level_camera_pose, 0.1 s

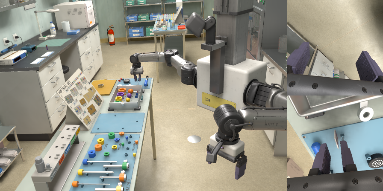R -110 788 2043, 0 100 0, -99 0 14, 24. L 218 600 718, 0 100 0, -63 0 78, 94. Base. Camera 864, -3 42 91, 100 8 0
R472697761500600500401500514024 L554650430500600500437500578094 B500500500

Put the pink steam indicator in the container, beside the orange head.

R473698761500600500401500512024
